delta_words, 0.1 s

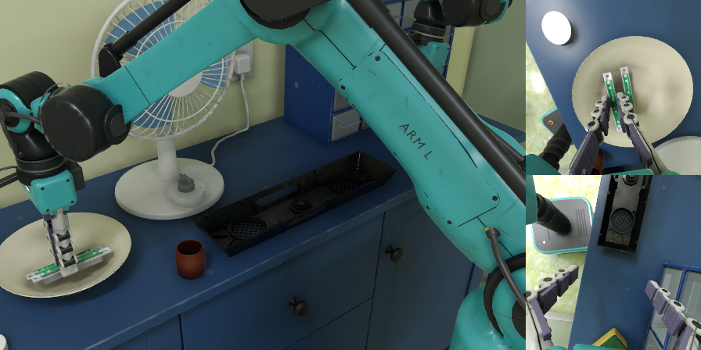R 279 488 1030, -20 97 -15, -61 0 80, 116. L -297 550 666, 0 100 -1, -60 1 80, 13. Camera 599, 0 52 86, 100 0 0

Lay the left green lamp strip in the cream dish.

R right 0 tipaway 0 L down 14 tipaway 0 close 4
